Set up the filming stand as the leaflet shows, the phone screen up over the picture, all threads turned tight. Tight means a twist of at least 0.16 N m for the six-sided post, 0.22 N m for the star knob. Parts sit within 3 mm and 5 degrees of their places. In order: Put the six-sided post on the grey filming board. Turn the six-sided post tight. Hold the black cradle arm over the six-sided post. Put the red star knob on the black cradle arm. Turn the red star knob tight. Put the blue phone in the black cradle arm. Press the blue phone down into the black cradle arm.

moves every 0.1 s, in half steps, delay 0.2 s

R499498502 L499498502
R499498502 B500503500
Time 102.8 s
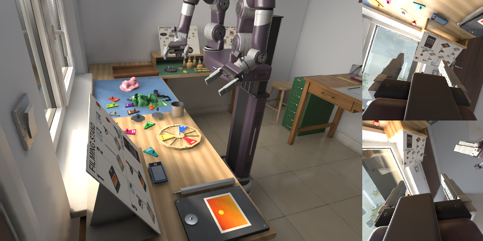C529 R495571546488521403598487485094e524495615 L537588484421551468545514412094e582490514

B501509500
B502519501
B504529502
B505539502
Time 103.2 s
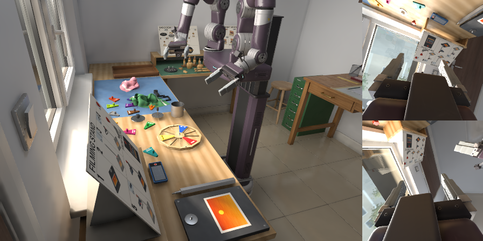C529 R495570545488521403598487485094e524495614 L537587483421551467545514412094e582489513

B506547502
B506554503
L502500499 B507559503
B508564503
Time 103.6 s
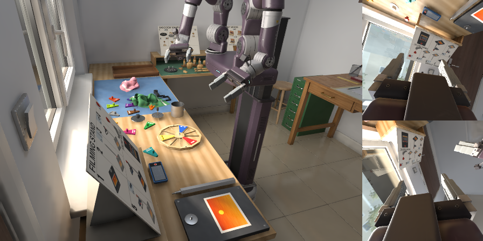C529 R498570527488521403598487485094e526495599 L540587465421551467546514412094e584490497

B508568504
B508571504
B508572504
B509571504
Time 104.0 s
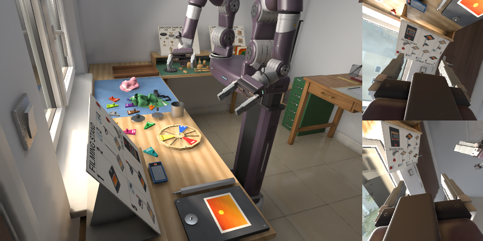C529 R503570495489521403598487487094e531495564 L546588433421551466547514413094e591490464

B508568504
B508565503
B507560503
B507554503
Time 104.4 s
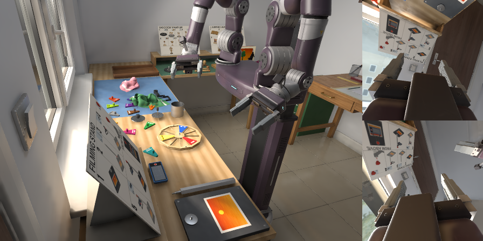C529 R508571465490521403598487488094e536495535 L552588404422552465548514413094e596490435

B506546502
B505538502
B503529502
B502519501
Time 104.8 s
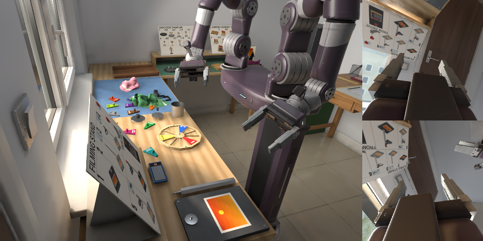C529 R512571444491521403598487488094e539495515 L556588384422551465548514414094e600489416

B501510500
hold
hold
L499498502
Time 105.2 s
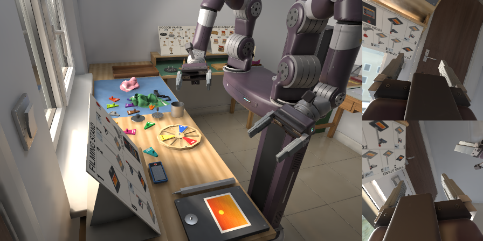C529 R513570439491521403599487488094e540495510 L558588379422551465548514414094e601489411

hold
hold
hold
hold
